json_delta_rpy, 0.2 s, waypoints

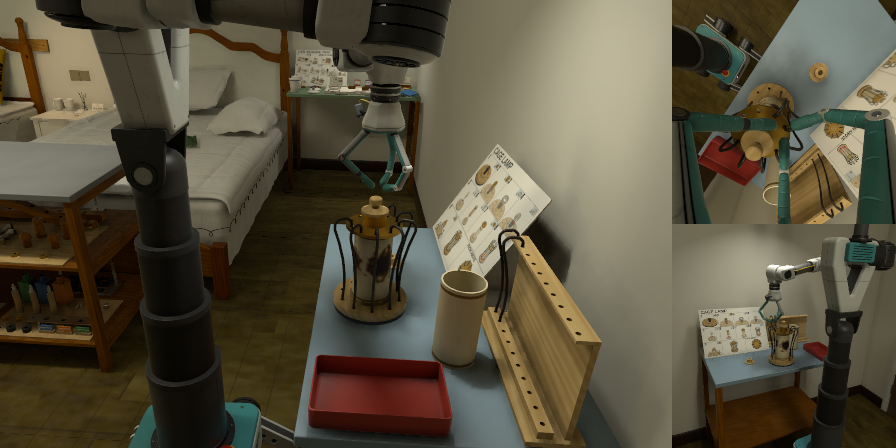R 425 110 231, 1 0 -100, 99 10 1, 22, tips 0 -17 167, 15 8 167, -15 9 168. Base. Camera 338 -847 601, 0 91 -42, 100 2 2

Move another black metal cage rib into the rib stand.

{"arm": {"position": {"x": -10.6, "y": 6.6, "z": -20.7}, "rotation": {"roll": 0.5, "pitch": 0.2, "yaw": -2.6}, "grip": 0.13, "thumb": {"thumb_x": 0.0, "thumb_y": -0.3, "thumb_z": 0.0}, "index": {"index_x": 0.2, "index_y": 0.1, "index_z": 0.1}, "middle": {"middle_x": -0.2, "middle_y": 0.1, "middle_z": 0.1}}}
